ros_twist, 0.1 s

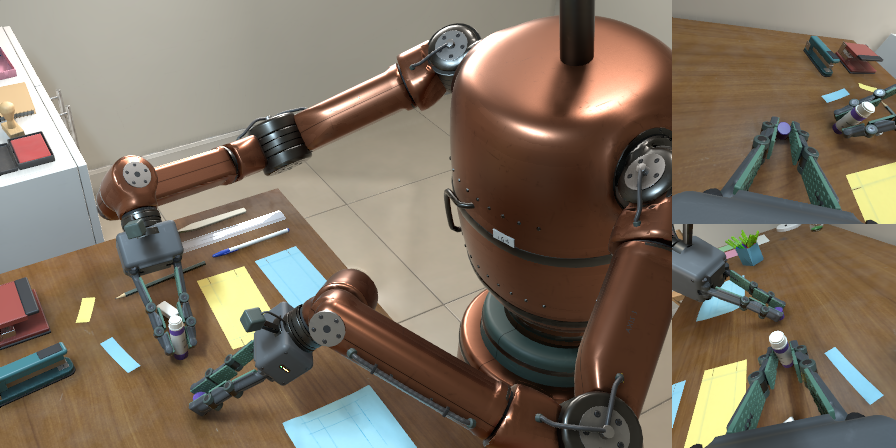R 769 -59 34, 5 79 -60, 100 -7 0, 23. L 773 63 27, 71 -32 -63, -41 -91 0, 21. Camera 975 827 922, -38 -70 -61, -87 49 0

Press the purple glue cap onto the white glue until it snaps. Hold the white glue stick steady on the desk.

right_twist: {linear: {x: 0.000, y: 0.000, z: 0.000}, angular: {x: 0.00, y: 0.00, z: 0.00}}
right_gripper: {position: 0.001}
left_twist: {linear: {x: 0.002, y: -0.008, z: 0.003}, angular: {x: 0.00, y: 0.00, z: 0.00}}
left_gripper: {position: 0.000}
